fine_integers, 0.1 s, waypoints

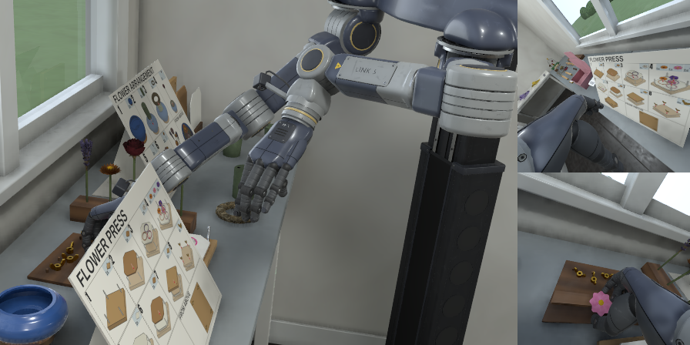R 666 -91 27, 22 16 -96, 60 -80 0, 27, tips 15 17 124, 15 75 125, 6 43 74, -10 40 66, -21 39 59. L 451 212 266, 1 -1 -100, -84 -54 0, 96, tips 15 12 123, 21 -106 124, 4 -106 125, -13 -107 122, -28 -104 102. Base. Camera 879 1170 730, -37 -85 -37, -93 36 9
66622,-9085,2673,-28720,-9669,-3979,2728,1529,1708,12417,1509,7550,12503,619,4323,7449,-979,4033,6618,-2086,3875,5938,45055,21172,26569,27515,-15042,217,9600,1501,1197,12309,2112,-10564,12424,398,-10618,12530,-1257,-10691,12154,-2815,-10436,10222,0,0,0

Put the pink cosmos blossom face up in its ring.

66622,-9085,3673,-28763,-9546,-4009,2575,1525,1807,12421,1513,7228,12499,620,4346,7194,-979,4031,6401,-2096,3975,5829,45027,21100,26614,27525,-15050,221,9600,1501,1195,12310,2112,-10562,12425,398,-10616,12531,-1257,-10692,12153,-2815,-10436,10223,19,6,2
